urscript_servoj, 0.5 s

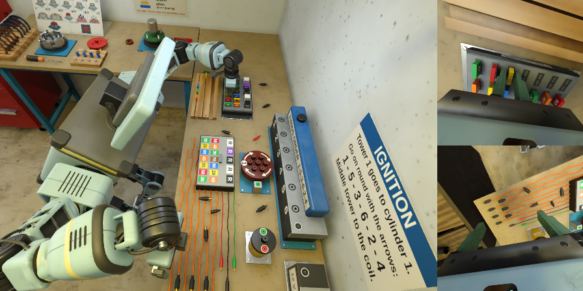R joints 21 133 39 91 133 -104 27, 440 -373 269, 0 0 -100, 0 100 0, 110. L joints -39 107 90 99 97 -104 35, 484 453 57, 0 -1 -100, -14 99 0, 18. Torso joints 269. Base. Camera 543 -495 912, -5 58 -81, 98 17 6
servoj([0.3670, 2.3146, 0.6824, 1.5809, 2.3182, -1.8223, 0.4653]) # right
rq_move(0) # right
servoj([-0.6766, 1.8615, 1.5668, 1.7339, 1.6992, -1.8136, 0.6150]) # left
rq_move(214) # left
set_torso([0.269])
set_base([0.000, 0.000, 0.0000])

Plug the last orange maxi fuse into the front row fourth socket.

servoj([0.3659, 2.3150, 0.6823, 1.5807, 2.3181, -1.8217, 0.4652]) # right
servoj([-0.5629, 1.7412, 1.5839, 1.9476, 1.7912, -1.9059, 0.1233]) # left
rq_move(211) # left
set_base([0.000, 0.000, 0.0001])
